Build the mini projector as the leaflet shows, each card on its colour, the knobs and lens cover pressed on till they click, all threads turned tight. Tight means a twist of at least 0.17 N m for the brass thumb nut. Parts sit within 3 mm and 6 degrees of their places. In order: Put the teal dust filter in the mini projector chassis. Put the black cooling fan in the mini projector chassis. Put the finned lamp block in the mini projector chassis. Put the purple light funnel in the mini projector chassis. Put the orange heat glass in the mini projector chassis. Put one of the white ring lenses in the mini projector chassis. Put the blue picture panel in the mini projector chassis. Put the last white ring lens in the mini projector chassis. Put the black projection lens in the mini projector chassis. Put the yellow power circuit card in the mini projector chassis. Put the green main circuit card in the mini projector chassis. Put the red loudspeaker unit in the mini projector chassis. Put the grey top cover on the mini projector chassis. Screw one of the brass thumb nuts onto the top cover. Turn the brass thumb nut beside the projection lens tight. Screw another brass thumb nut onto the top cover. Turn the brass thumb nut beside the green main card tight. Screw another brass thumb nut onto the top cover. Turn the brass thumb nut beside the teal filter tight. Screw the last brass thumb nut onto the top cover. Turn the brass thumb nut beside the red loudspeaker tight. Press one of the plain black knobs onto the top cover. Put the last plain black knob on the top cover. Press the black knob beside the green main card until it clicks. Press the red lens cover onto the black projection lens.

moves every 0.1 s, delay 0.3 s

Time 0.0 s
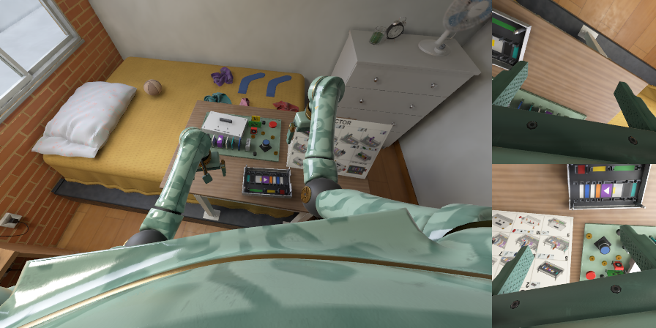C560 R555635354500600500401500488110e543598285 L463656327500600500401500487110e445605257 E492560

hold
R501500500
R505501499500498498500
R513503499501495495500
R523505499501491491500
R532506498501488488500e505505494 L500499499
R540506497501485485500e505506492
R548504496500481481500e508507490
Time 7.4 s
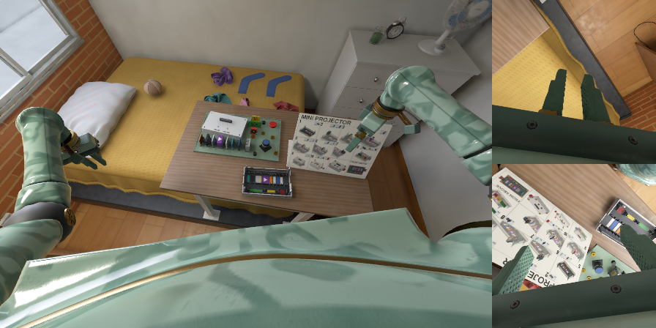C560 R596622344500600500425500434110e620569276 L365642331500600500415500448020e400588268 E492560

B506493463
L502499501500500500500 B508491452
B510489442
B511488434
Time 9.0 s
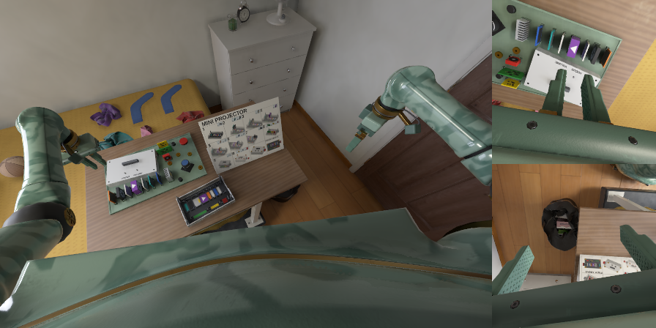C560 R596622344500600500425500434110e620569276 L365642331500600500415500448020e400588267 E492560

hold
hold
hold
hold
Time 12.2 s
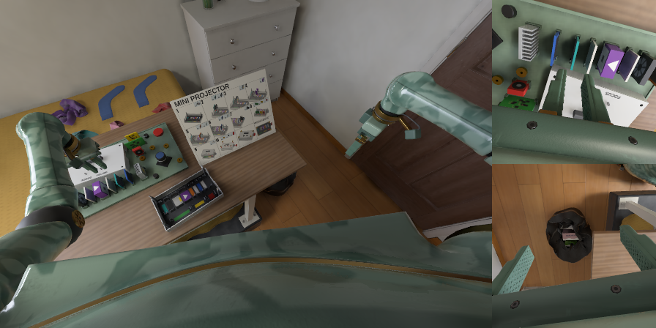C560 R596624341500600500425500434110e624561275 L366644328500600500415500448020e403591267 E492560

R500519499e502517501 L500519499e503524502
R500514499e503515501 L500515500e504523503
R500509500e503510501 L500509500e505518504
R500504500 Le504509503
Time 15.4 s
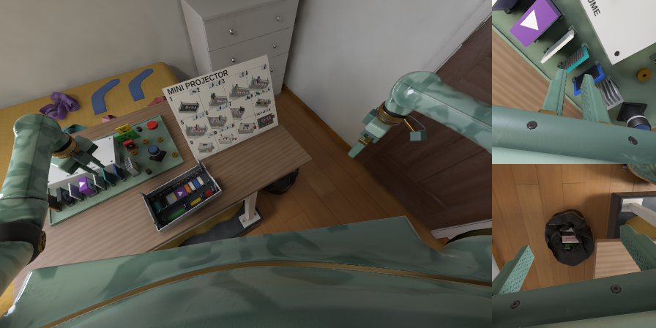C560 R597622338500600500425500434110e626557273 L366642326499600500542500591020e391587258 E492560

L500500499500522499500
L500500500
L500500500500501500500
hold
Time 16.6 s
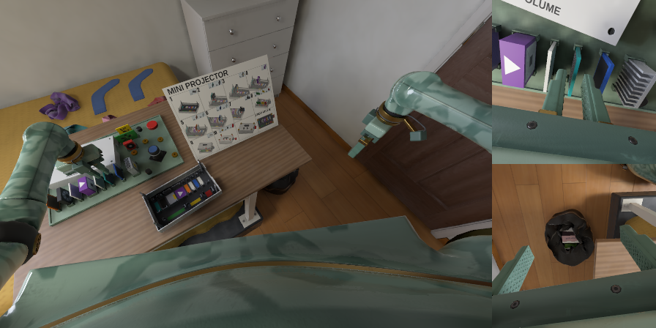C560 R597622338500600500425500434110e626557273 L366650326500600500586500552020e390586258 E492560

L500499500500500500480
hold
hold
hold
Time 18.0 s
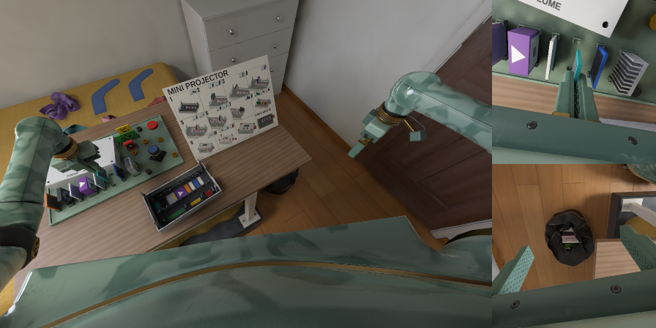C560 R597622339500600500425500434110e626557273 L367640325499600501586501552003e389587255 E492560

L547497476499498499500
L547500475499498499500e502508480
L547501475499498499500e504508482
L547501476500498499500e504507484
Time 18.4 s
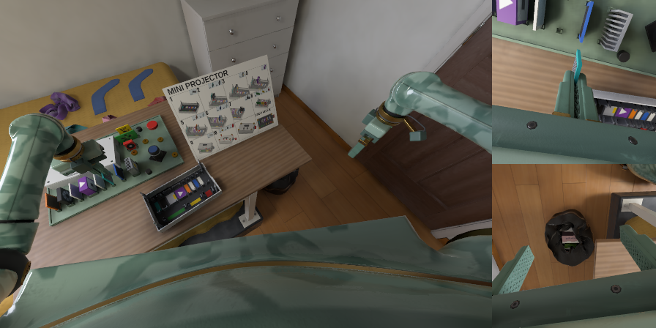C560 R597622338500600500425500434110e626557273 L384632317499600501584501554003e388590245 E492560

L543501478500498499500e503504488
L539502480e503504491
L531501484499499499500e504503494
L523501488499499499500e503503497
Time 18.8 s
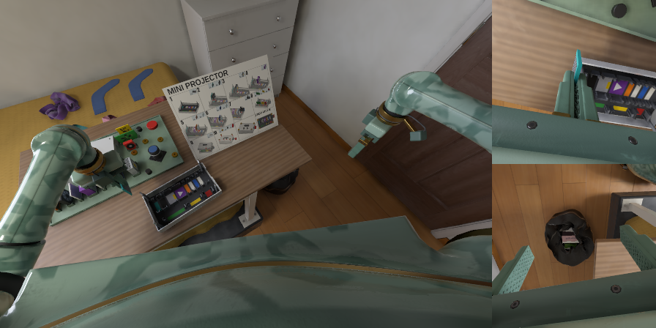C560 R597622338500600500425500434110e626557273 L402632307499600501583501556003e389592237 E492560

L513501493
hold
hold
hold
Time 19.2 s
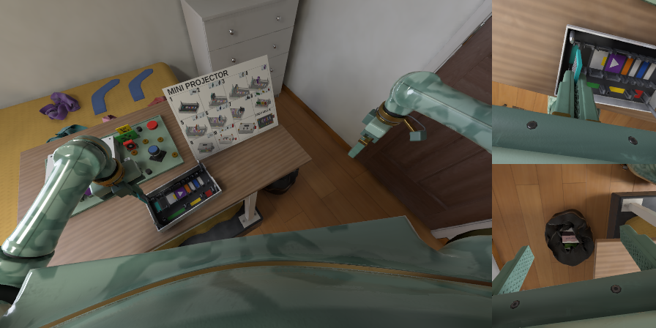C560 R597622339500600500425500434110e626557273 L416633300499600500582500558003e390594234 E492560

L499508499
L499518499
L500526499
L500528499e517512491
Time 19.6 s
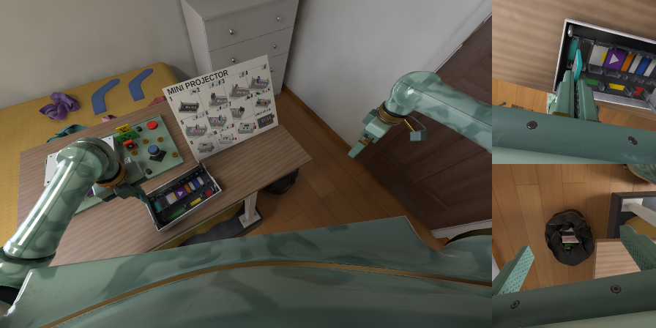C560 R597622338500600500425500434110e626557273 L417633299500600500582500558003e390594234 E492560

L500526499e515510492
L499522499e511507494
L500518500
L500517500
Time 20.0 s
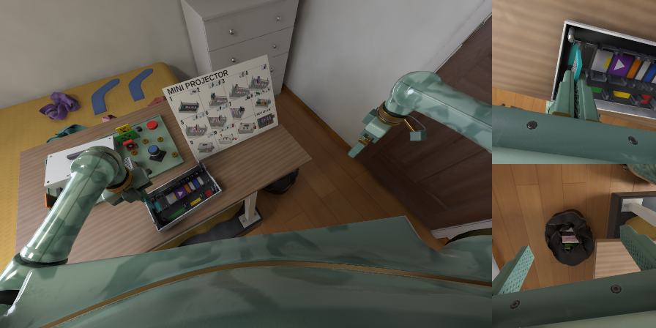C560 R597622338500600500425500434110e626557273 L417642299500600500582500558003e395598231 E492560

L500516500
L500514500
L500508500
hold
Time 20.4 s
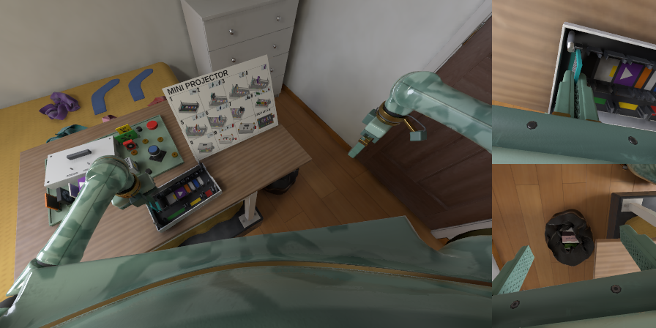C560 R597622338500600500425500434110e626557273 L416651299500600500582500558003e399600229 E492560

hold
L500501499500500500510
L500501499500500500507
L500498500
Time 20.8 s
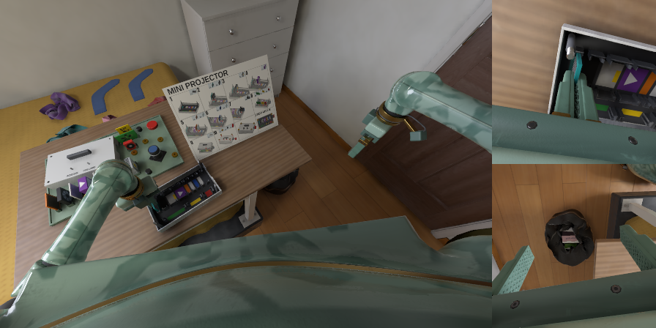C560 R597622339500600500425500434110e626557273 L416655299500600500582500558003e400601229 E492560

L500486500
L496474500e493496502
L480468502501501501500e485491500
L462469504503501502500e477485497
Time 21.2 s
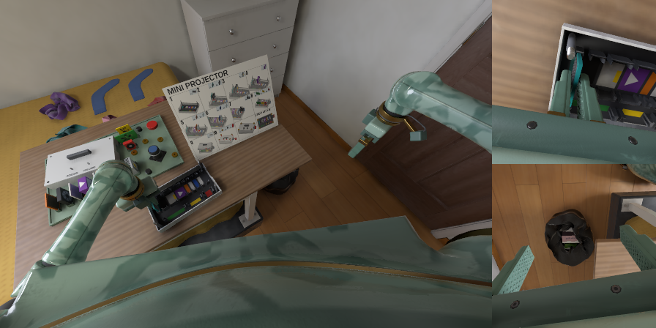C560 R597622338500600500425500434110e626557273 L417655299500600500582500558009e400601229 E492560

L446480505504501502500e476483492
L436492505505501503519e480485489
L432499505505502504500e484487490
L431500506506502504500e486488493
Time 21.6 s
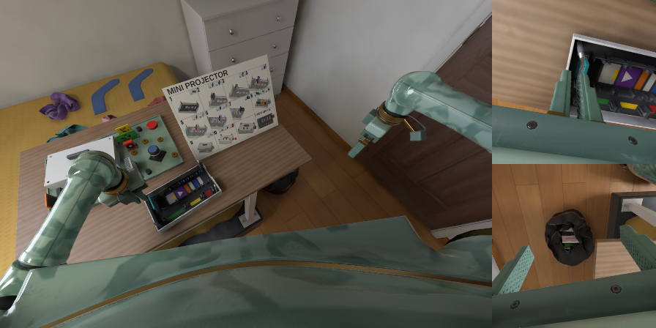C560 R597622338500600500425500434110e626557273 L409643300498600502582500557009e394597229 E492560

L431500506506502504500e488489496
L430501505506502504500e489490500
L431501505506502504500e490490505
L433501506505501504500e491490509
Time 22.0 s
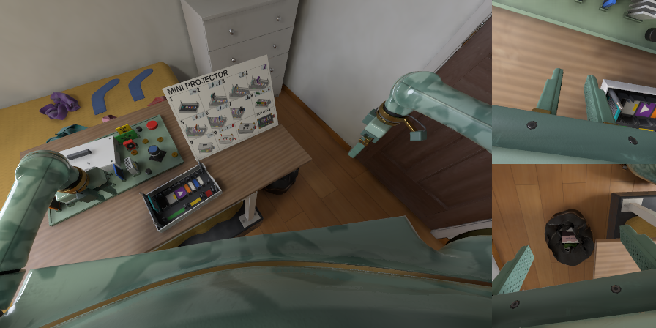C560 R597622338500600500425500434110e626557273 L381641303494599510583499555028e386591225 E492560

L439501505505501504500e491491512
L447501504505501504500e493492513
L459500503504501503500
L470500503502501503500
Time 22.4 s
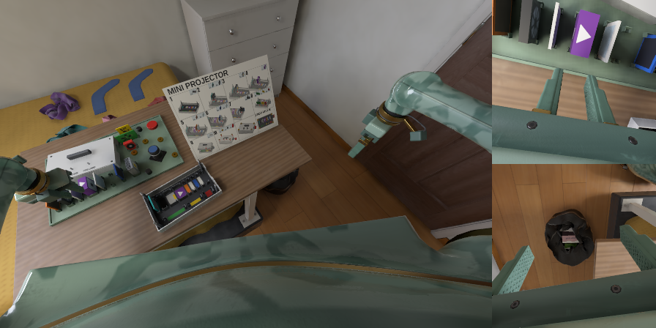C560 R597622339500600500425500434110e626557273 L353641305490598517585499553028e382587227 E492560

L484501501501500502500
hold
hold
hold
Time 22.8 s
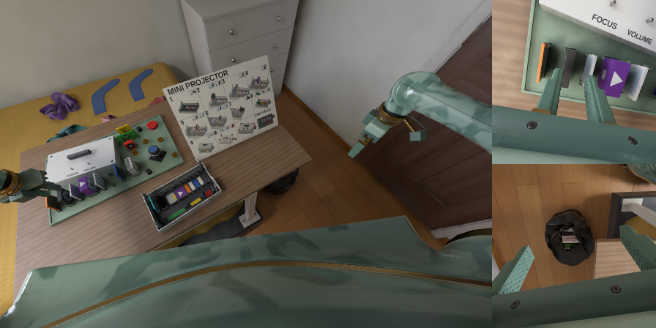C560 R597622339500600500425500434110e626558273 L335642307487597522586499551028e379584233 E492560

hold
L500513500
L501526500
L501529500500500501500
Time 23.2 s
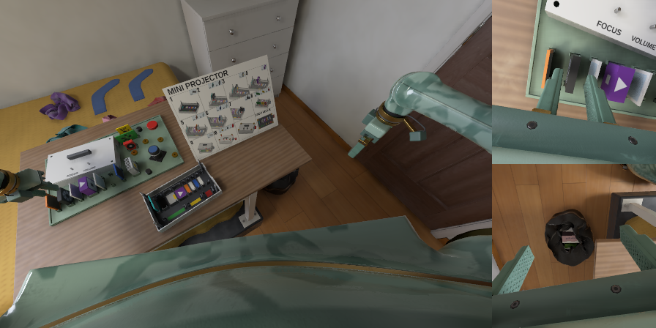C560 R597622339500600500425500434110e626558273 L333642307486596523586500552028e379583233 E492560

L500522500
L501513500
hold
L500500499500500500500
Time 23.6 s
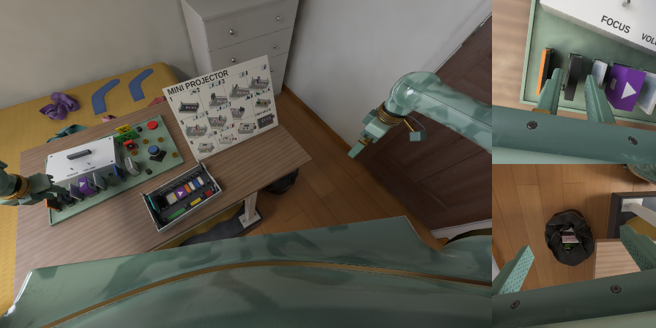C560 R597622338500600500425500434110e626557273 L333650307486596523586500552028e381585235 E492560

L499499499500500500472
hold
L500499500
hold
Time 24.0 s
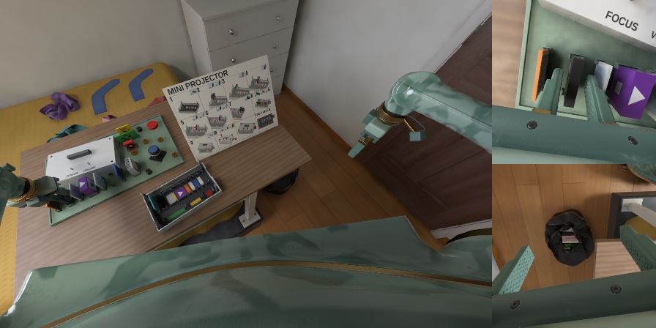C560 R597622339500600500425500434110e626557273 L334653307486596523586501552028e382586236 E492560

hold
hold
L500487500
L501473500
L509460499e493494486
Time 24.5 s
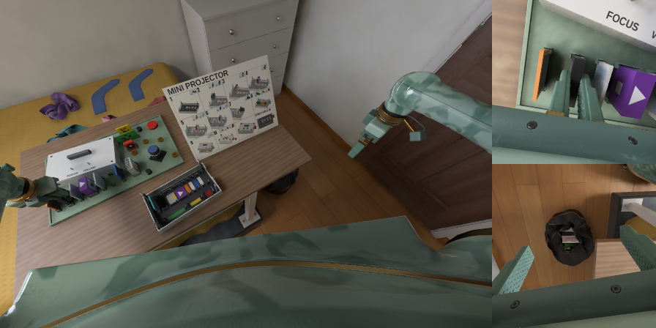C560 R597622339500600500425500434110e626557273 L333653307486596523586501552011e382586236 E492560

L520457498e494495482
L538463498499499499500e498499479
L554475498e503504479
L563487497500499499500e508508482
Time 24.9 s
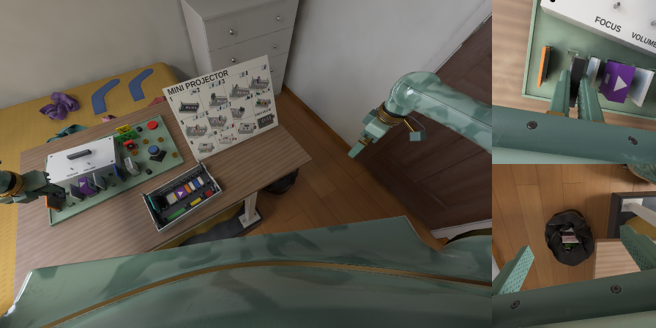C560 R597622339500600500425500434110e626558273 L336641307485596523586501552011e380584232 E492560

L565495497500498499500e511510486
L567500497e513513491
L568502497499499499500e514514496
L568502497500499499500e516515500
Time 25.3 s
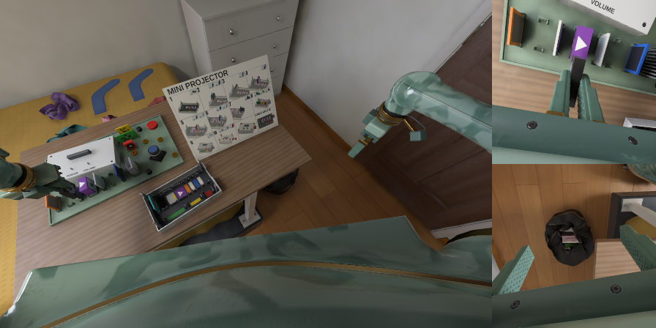C560 R597622339500600500425500434110e626558273 L358632306485596523585501553011e381586223 E492560

L568501497500498499500e518517504
L567501497e522519508
L565501498500499499500e525520512
L559500498500499500500e526519512
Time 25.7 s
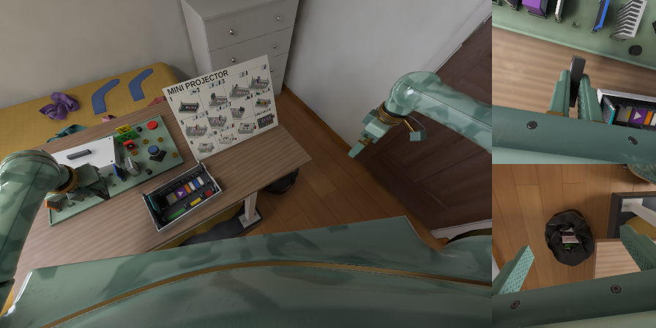C560 R597622338500600500425500434110e626557273 L386632304485596523583501555011e386591221 E492560

L550500498500499500500e526517512
L539500499500499499500e523513509
L528500499
L515500499
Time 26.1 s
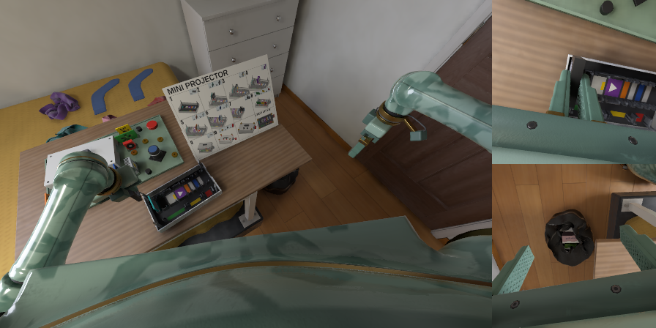C560 R597622338500600500425500434110e626557273 L411632303484596522582501557011e396599225 E492560

L506500500
hold
hold
L499509499
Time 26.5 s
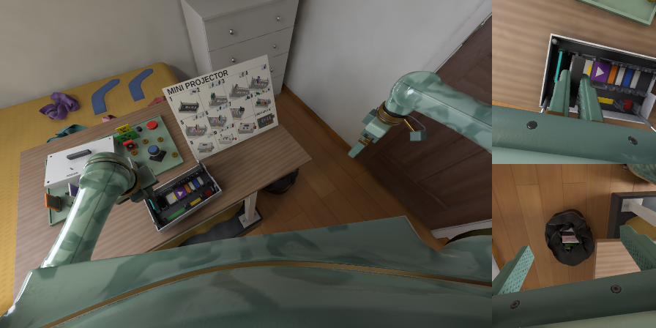C560 R597622338500600500425500434110e626557273 L421632303485596522582500557011e403603227 E492560

L499518499
L499525499
L500527500500500500500
L500525500
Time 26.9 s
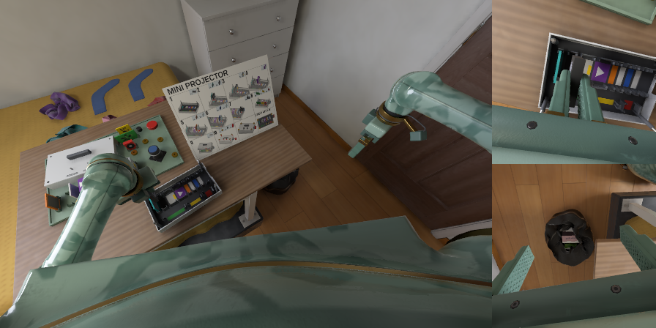C560 R597622338500600500425500434110e626557273 L421635303485596522582500557011e403603227 E492560

L501522499500500501500
L500519499
L500517500500500500500
L500515500
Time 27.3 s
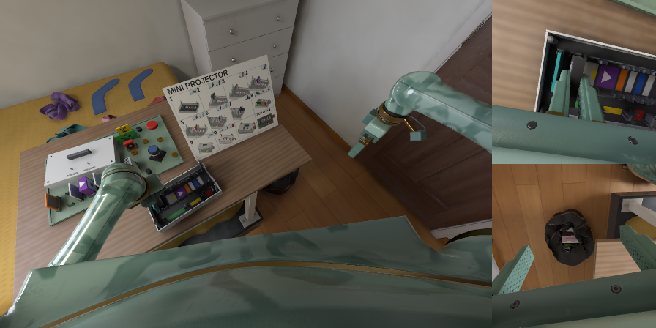C560 R597622338500600500425500434110e626557273 L421646303484596522582500558011e402602225 E492560

L500514500
L500508499
hold
hold
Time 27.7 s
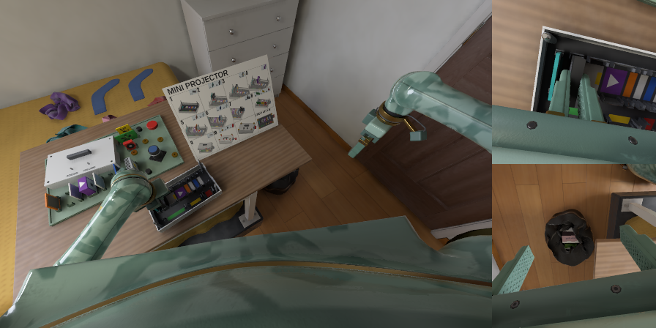C560 R597622338500600500425500434110e626557273 L421653303484596521582501558011e402602225 E492560

L500500500
L500500500500500500510
L500500500500500500506
hold
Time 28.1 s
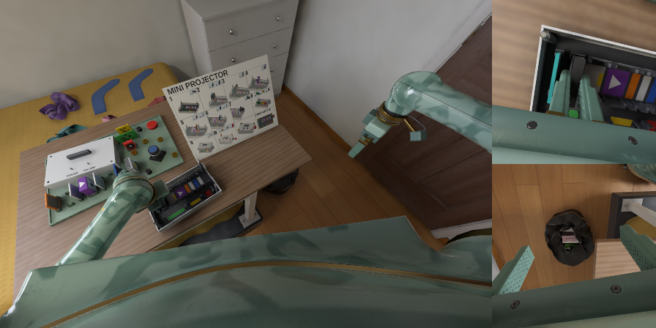C560 R597622338500600500425500434110e626557273 L421654303484596522582501558011e402602224 E492560

hold
L500498500
L500489500
L499478501e503501502
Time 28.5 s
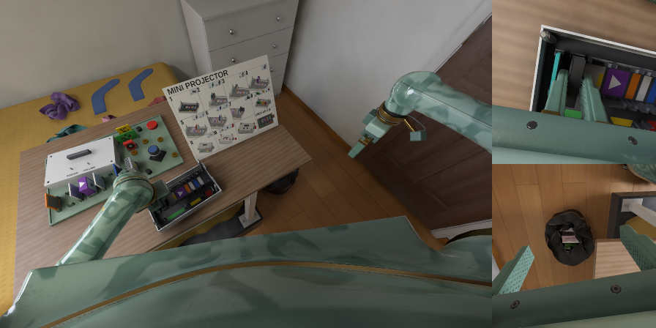C560 R597622338500600500425500434110e626557273 L421654303484596522582501558017e402602224 E492560

L492471508498500499500
L483470516496501497500
L473477525495502496500
L466488531494502496521
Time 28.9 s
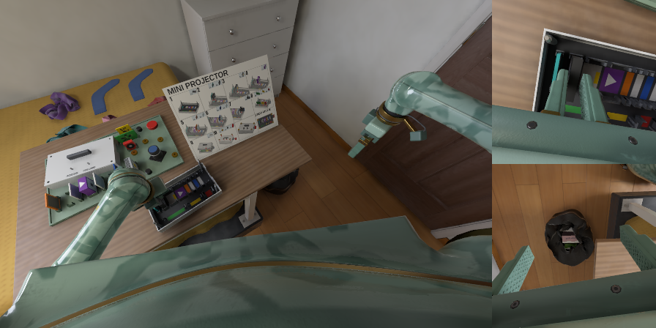C560 R597622339500600500425500434110e626557273 L421648303484596521582501557017e402602225 E492560

L464496534494502496500e492491536
L464499534494502496500e495490537
L465501533494502496500e496487538
L464501533494502496500e497484540
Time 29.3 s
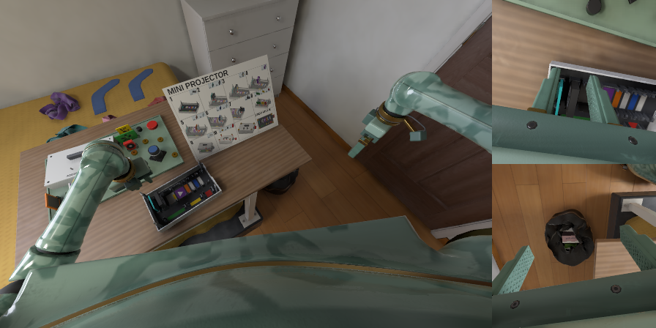C560 R597622338500600500425500434110e626557273 L409641314490598514583501556038e398600235 E492560

L467501531495502496500
L471500527496501497500
L478500522497501498500
L483500516498501499500
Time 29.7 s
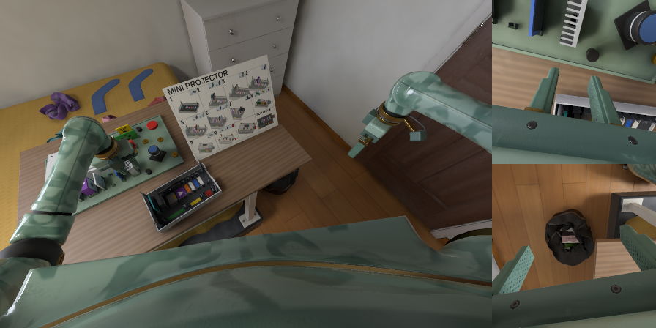C560 R597622339500600500425500434110e626557273 L394641329496600505585501553038e397594252 E492560

L490500508499501500500
L496500502
L500500500
hold
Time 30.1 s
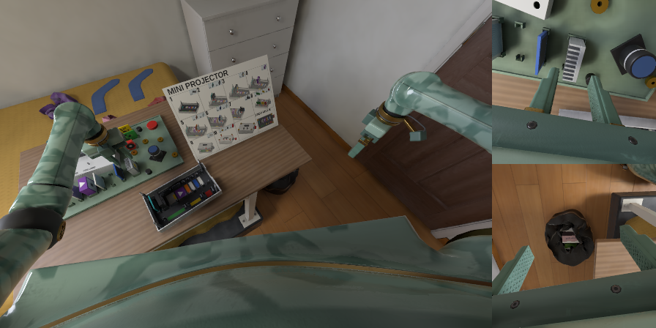C560 R597622338500600500425500434110e626557273 L385641337500600500586500552038e397587265 E492560

L500502500
L500509500
L500516500
L499521500
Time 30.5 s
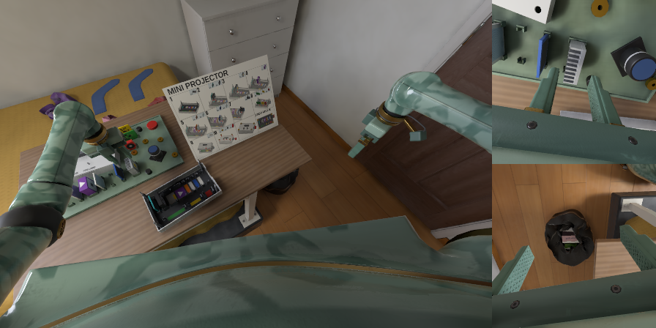C560 R597622338500600500425500434110e626557273 L385641337500600500586500551038e397587266 E492560

L499522500
L500518500
L500514499
L500507499
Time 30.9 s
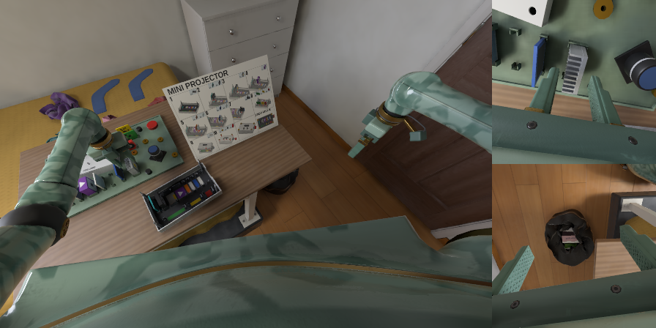C560 R597622338500600500425500434110e626557273 L385649337500600500586500551038e398587267 E492560

hold
hold
L500500500500500500462
hold
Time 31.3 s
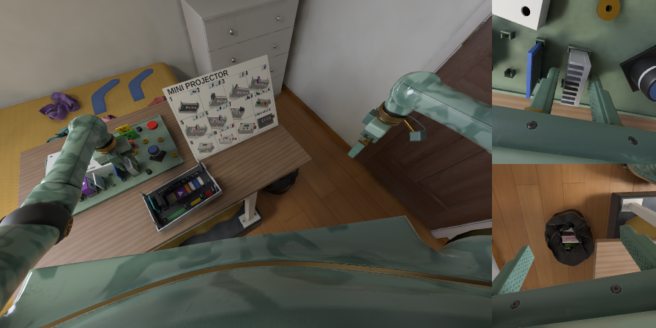C560 R597622338500600500425500434110e626557273 L385654337500600500586500551038e400588267 E492560

hold
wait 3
L500487500
L501474499
L506462496
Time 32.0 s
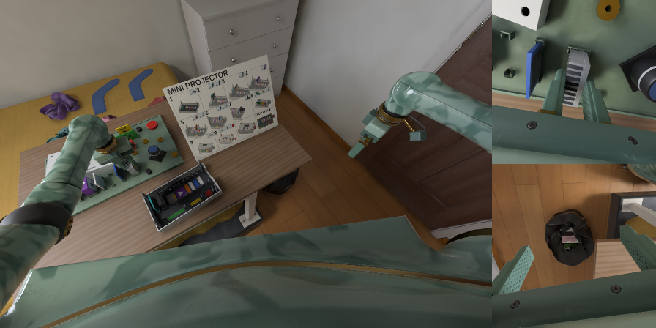C560 R597622338500600500425500434110e626557273 L385654337500600500586500551021e400588267 E492560

L512457490500499500500
L525462482499498500500
L536473474499498500500
L543485469499498499500e503515476
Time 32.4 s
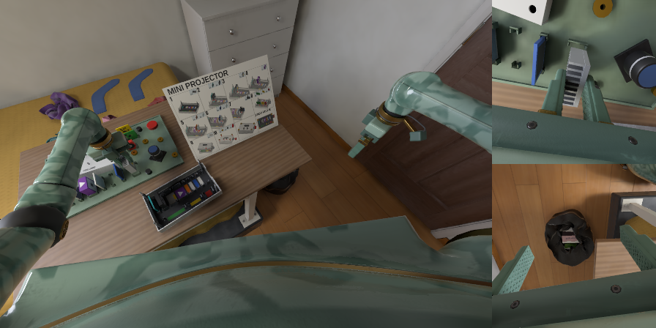C560 R597622338500600500425500434110e626557273 L386645337499600500586500551021e398588265 E492560

L545493468499498499500
L546498468499498499500
L546500467499497499500
L544501469
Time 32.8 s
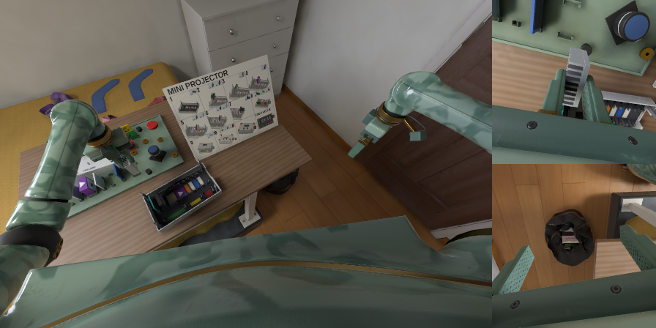C560 R597622338500600500425500434110e626557273 L399632327499600501584501554021e396592256 E492560

L539501472499498499500e493499489
L532501477
L523501483
L513500491500499500500
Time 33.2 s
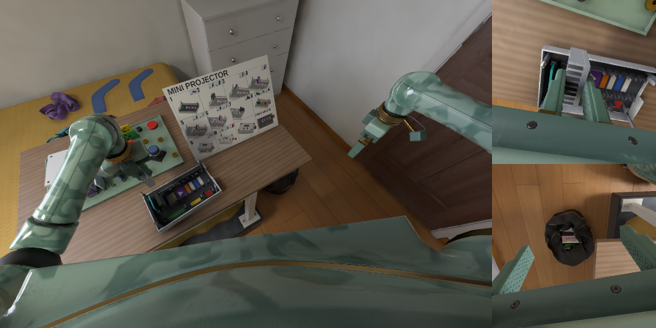C560 R597622338500600500425500434110e626558273 L417632314499600501583500556021e397596248 E492560

L505500496
hold
L500500500
L500501500
